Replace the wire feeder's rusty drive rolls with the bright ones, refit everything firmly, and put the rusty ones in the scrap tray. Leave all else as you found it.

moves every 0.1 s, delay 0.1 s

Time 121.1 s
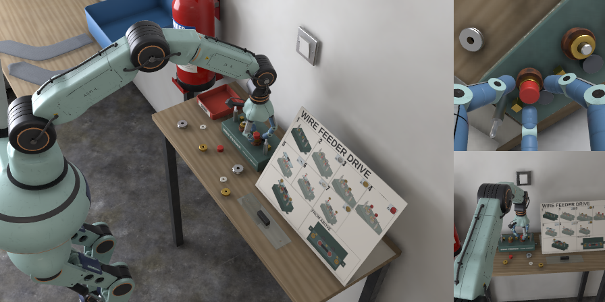C547 R525819563500600500565500576036t500474646i522513646m478513647e450718542

R500500500
Rt500505500i497498500m504497500
hold
Rt500505500i497498500m505497500
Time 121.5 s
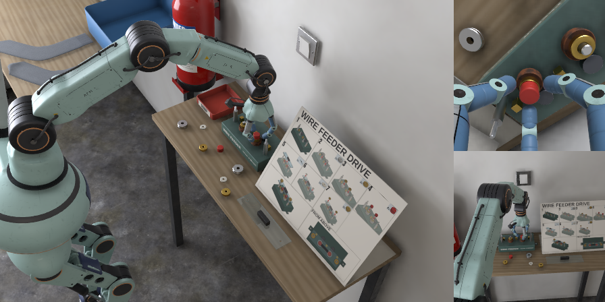C547 R525819563500600500565500576030t500478646i521512646m480511647e450718542

Rt500505500i497498500m505497500
Rt500505500i497498500m505498500
Rt500505500i497498500m505497500
Rt500499500i496498501m505497500
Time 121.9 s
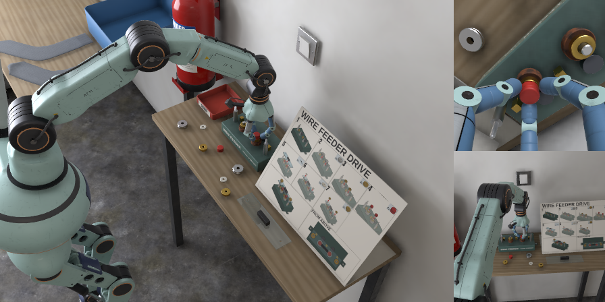C547 R525819563500600500565500576021t500483647i517510646m485509647e450718542

Rt500499500m501500500
Ri496498500m500500499
Rt500506498i494496497m509495496
Rt500516493i483490489m521488488
Rt500520490i477487484m527485483
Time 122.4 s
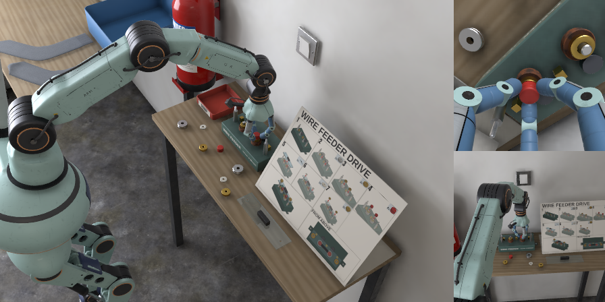C547 R525819563500600500565500576017t500483647i514508646m486508647e450718542

hold
R500498500m525486483
R500495500
R500493500t500519489i476487484m526485482
R499491500t500521488i474486481m529484479
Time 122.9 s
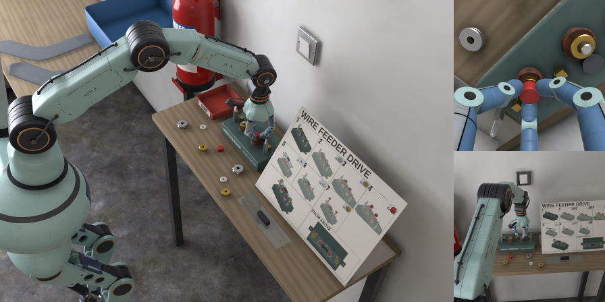C547 R525818563500600500565500576016t500484646i514508646m487507647e450717541

R499489500t500518490i478488485m525486483
R497485499t500517491
R488490495500499500500
R477499490m525487483
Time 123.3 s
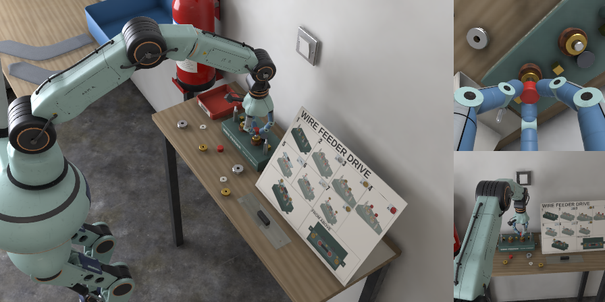C547 R522813562500600500564500577016t500484646i514508646m487507647e447712541

R468512486
R461523483t500519490i476487484m526486482
R460529483
R461532483t500521488i474485481m529484478
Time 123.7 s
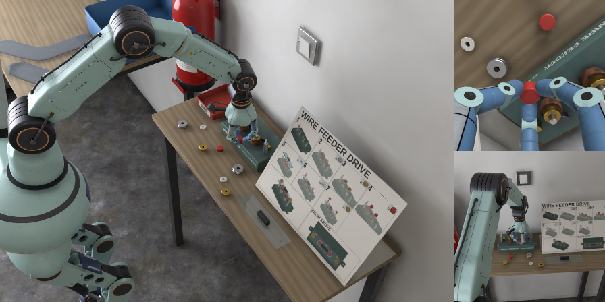C547 R507821556500600500564500577016t500484646i514508646m487508647e441704538

R468534486t500523486i471484478m532483475
R478533491t500524485i470483477m533482474
R489526496t500522487i472485480m530484477
R497519498t500517491i478488485m525487483
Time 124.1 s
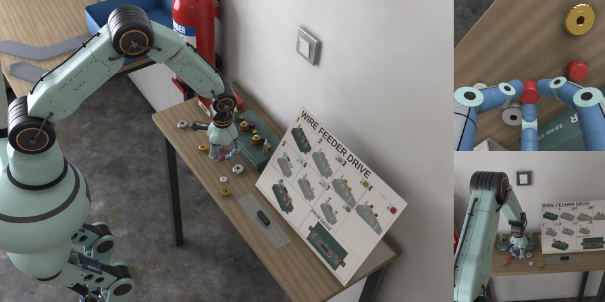C547 R497835551500600500564500577015t500485646i514508646m487508647e442705538

R500512500
R500507500
hold
Rt500518490i476487484m526486482
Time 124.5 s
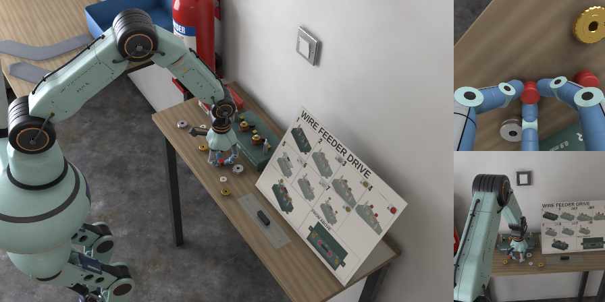C547 R497838551500600500564500577016t500485646i515509646m487508647e444707539

Rt500520489i473485482m529484479
Rt500523487i470484479m531482476
Rt500518490i476487484m526486482
Rt500506497i491495496m510495495
Rt500499500i501500500m499501500
Rt500497500i503502500m497502500
Rt500495500i504502500m496502500
Rt500491500i508504500m490505500
Ri508505500m489506500
